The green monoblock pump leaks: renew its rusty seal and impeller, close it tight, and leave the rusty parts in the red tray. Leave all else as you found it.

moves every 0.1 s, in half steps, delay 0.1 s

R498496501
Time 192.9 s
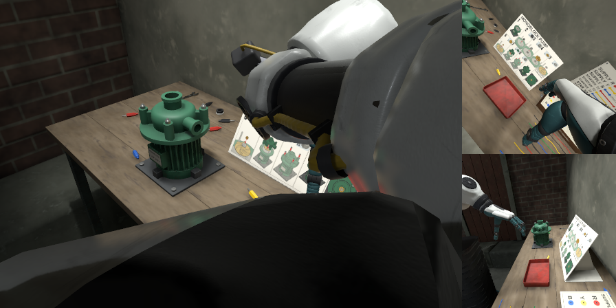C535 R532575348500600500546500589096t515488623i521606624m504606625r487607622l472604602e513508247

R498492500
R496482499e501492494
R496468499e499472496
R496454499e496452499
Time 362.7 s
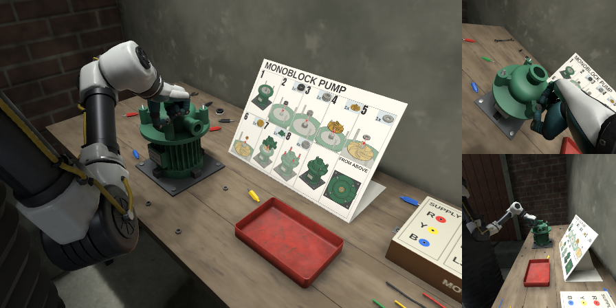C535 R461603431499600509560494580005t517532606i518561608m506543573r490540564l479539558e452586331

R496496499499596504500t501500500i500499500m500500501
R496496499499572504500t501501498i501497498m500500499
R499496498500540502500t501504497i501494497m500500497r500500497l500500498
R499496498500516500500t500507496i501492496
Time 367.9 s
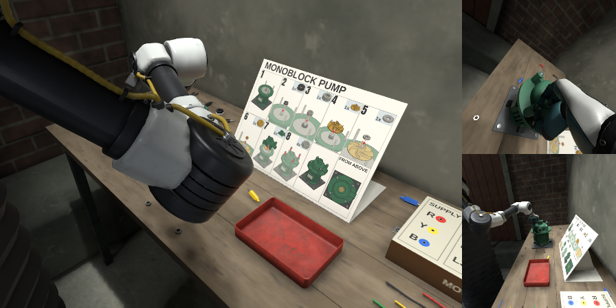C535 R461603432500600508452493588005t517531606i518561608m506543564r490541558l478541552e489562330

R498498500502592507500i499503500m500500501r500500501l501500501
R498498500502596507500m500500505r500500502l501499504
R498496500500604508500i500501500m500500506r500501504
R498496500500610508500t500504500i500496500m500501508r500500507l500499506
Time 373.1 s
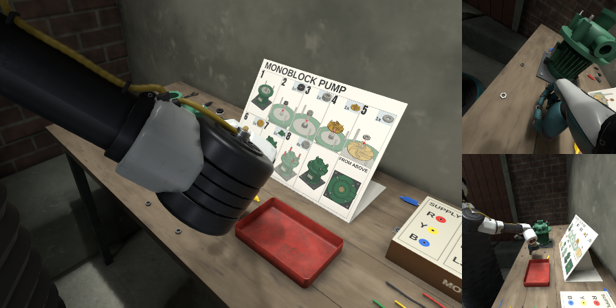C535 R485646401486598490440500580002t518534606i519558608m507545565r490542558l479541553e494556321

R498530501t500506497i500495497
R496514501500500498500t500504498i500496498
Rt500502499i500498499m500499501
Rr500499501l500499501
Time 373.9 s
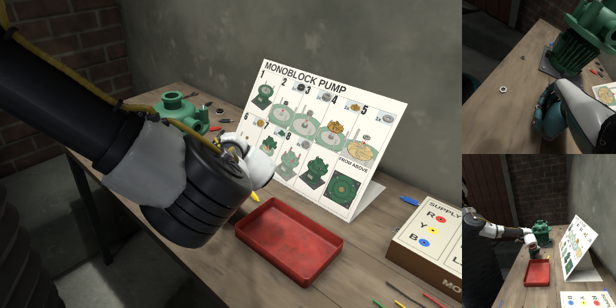C535 R485652401486599490441500581002t518534606i518558608m507544564r490542557l478541552e488563323

Rt500496502i500503500
Rt500494502i500506500
Rt499495500i499506500m500499504r500500503l501498503
Rt499498500m500500506r500498506l500499503
Rt499500499m500499507r500499504l500499504
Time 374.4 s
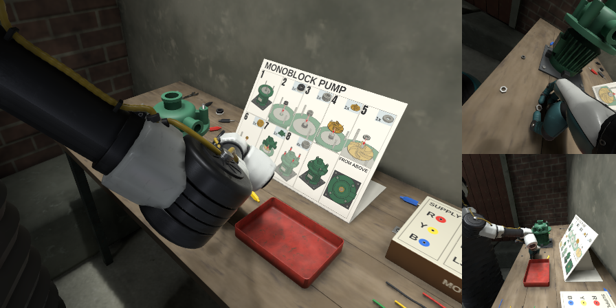C535 R485652401486598490441500581010t518529607i518564608m507544565r490543557l478541552e488563323

R498492500m500500506r500497504
R500474502r500498503
R501450504500494500500r500499503l500500502
R504424517500478498500
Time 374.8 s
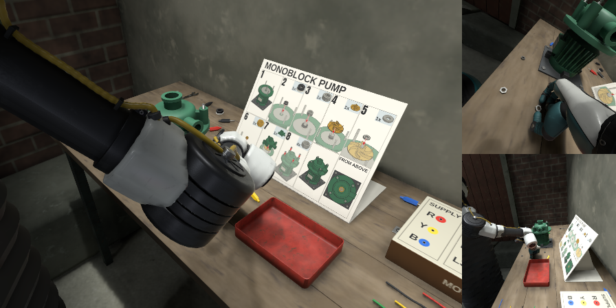C535 R485650401486598490441500581010t517529606i517565608m507543573r491540563l478540556e490561322

R504402532500464498500r500500502
R500392543503458497500l501499503
R492392548503460497500
R482396549505464497500
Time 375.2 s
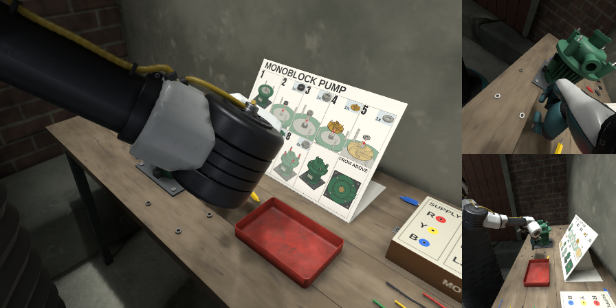C535 R486632407490599489425500566010t517529606i517565608m507543574r491540566l478540558e497551327

R475396551505470495500
R470398554505476495500
R467402560507480496500
R460408562507486498500
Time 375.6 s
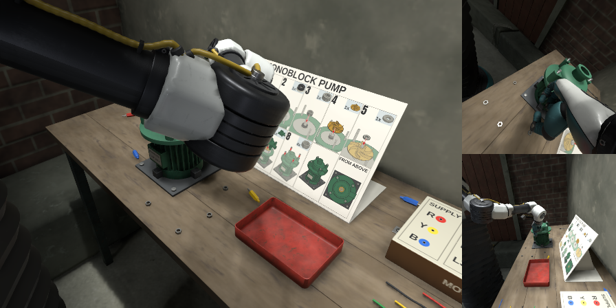C535 R482610418496600491412501547010t517529606i517565608m507543574r491540566l479539560e499547336

R457414566507494498500
R452422570507506498500
R448430576507516496500
R443446581505530495500
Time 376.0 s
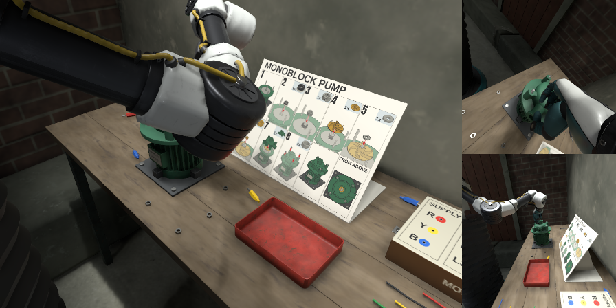C535 R473592432498600496410500543010t517529606i517565608m507543574r491540566l479539560e492552348

R442460583505544497500
R453478567502544499500
R468492546502536499500
R485500521502522499500
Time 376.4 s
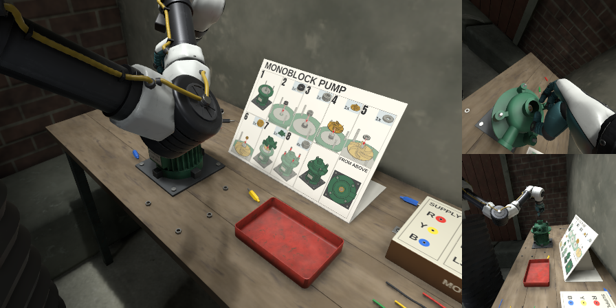C535 R462584449500600499424500565010t517529606i517565608m507543574r491540566l479539560e478561361

hold
hold
hold
hold
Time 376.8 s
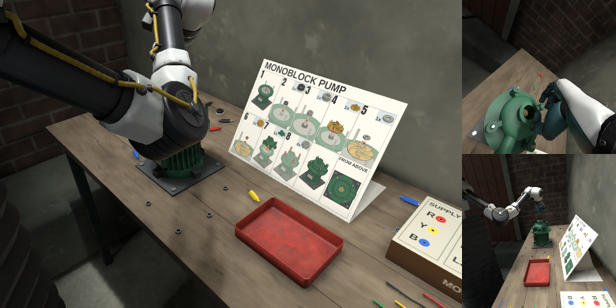C535 R461584452500600500431500572010t517529606i517565608m507543574r491540566l479539560e475563362

R496496499
Rt501499501i500501502m500500501
Rt501494509i499509511m499500509
Rt502481517i501524517m498513534
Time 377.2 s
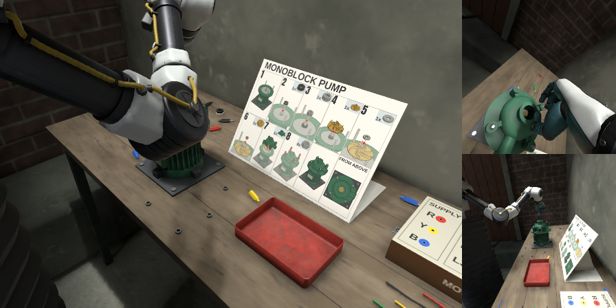C535 R460584452500600500431500572012t517528607i517566610m507543575r491540566l479539560e474564362

Rt501468516i502534513m499542548
Rt500469508i505528504m500555539
Rt497479500i506514499m502544515
Rt496490498i505505499m501526501
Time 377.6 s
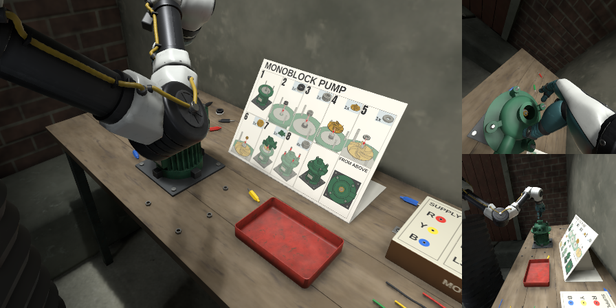C535 R461584452500600500431500572087t518494625i520603625m505589626r491540566l479539560e474564362

hold
Rm500506500
Ri500501500
R499500498t500503501i500498501m500497500l500500499
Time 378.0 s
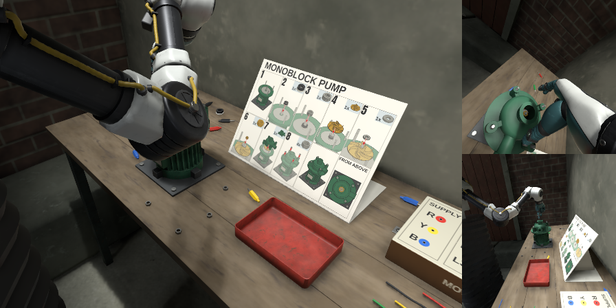C535 R460584452500600500431500572096t515488623i524605625m506606625r491540566l479539560e474564362

R499504498t500502501i500498501m500497500
R497508497t500504501i500496501m500495500
R497510497t500507502i500496501m500495500r500501499
R497510497t500505501i500497500r500501500l500500501
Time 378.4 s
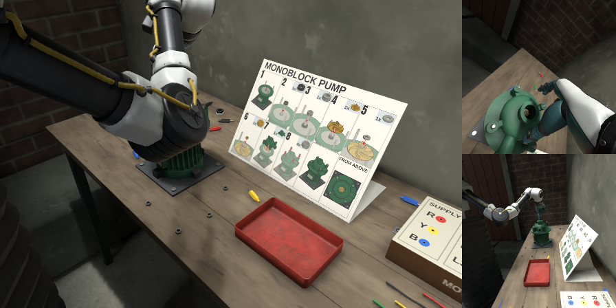C535 R460586452500600500431500572095t515491624i524602626m506602625r491540566l479539559e474564362

R499510498t500509502i500497501m500497501l501500500
R499510498t500516502i499493502m500494501r499500497l500500498
R498510500t500501499i500497500m500497500r499500500l501500500
R496510499i500500499m500497499r500500501l500500501
